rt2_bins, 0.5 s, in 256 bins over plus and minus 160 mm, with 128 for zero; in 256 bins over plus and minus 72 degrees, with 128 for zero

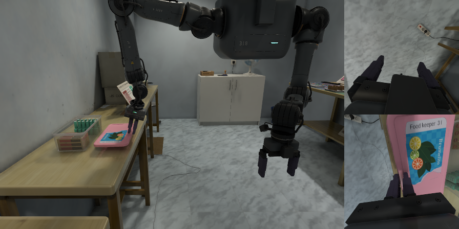R 46 -586 49, -1 -26 -97, -2 -97 26, 13. L 390 -38 14, 0 0 -100, 0 -100 0, 94. Base. Camera 962 -423 408, -96 4 -29, 5 100 -1

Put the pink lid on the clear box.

0 127 107 196 128 128 128 255 128 128 128 128 128 128 0 128 128 128
